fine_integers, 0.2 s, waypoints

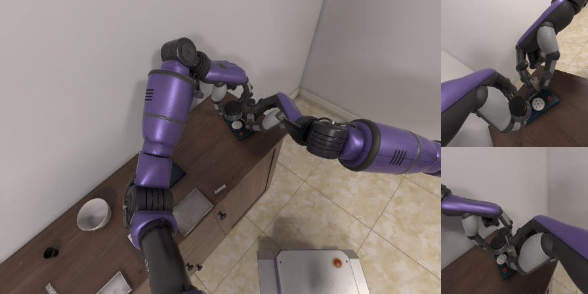R 771 287 75, 25 70 -67, 94 -34 0, 22, tips 26 56 217, 42 104 219, 11 106 219, -18 75 98, -39 73 89. L 858 363 69, 0 0 -100, -44 90 0, 68, tips 27 -32 218, 42 -127 219, 11 -126 219, -18 -74 98, -39 -73 89. Camera 251 346 747, 51 9 -85, -1 -99 -11
77143,28733,7510,-20500,-14406,-9155,2244,2629,5615,21728,4213,10399,21940,1124,10559,21921,-1788,7549,9797,-3876,7305,8868,85830,36332,6943,-7062,30596,-32,6808,2696,-3204,21769,4156,-12668,21935,1083,-12596,21932,-1760,-7445,9817,-3857,-7303,8880

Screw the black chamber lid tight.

77125,28687,7519,-20513,-14381,-9157,760,2666,6897,21406,4135,10034,21829,1079,9800,21622,-1821,7605,9766,-3767,7243,8924,85834,36337,7014,-7083,30603,-27,5364,2889,-7010,20952,3939,-10661,21522,1001,-10813,21311,-1803,-7498,9802,-3759,-7257,8934
